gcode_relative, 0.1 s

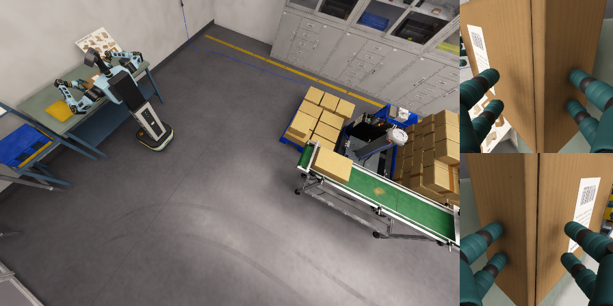R 479 -121 968, 5 75 -66, 4 66 75, 59, tips 18 -40 132, 19 35 131, -19 35 131, -19 -40 131. L 491 132 968, -5 -75 -66, 3 65 -76, 67, tips 18 40 132, 19 -44 131, -19 -44 131, -19 41 132. Base. Camera -1571 559 2295, 18 -38 -91, -86 -51 4

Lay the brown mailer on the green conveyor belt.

T1 G91 G1 X1.0 Y0.3 Z-0.3 A0.0 B0.0 C0.0 S44.0
T2 G91 G1 X0.8 Y0.0 Z-0.4 A0.0 B0.0 C0.0 S52.2
M100 (base) -3.2 0.0 -0.1
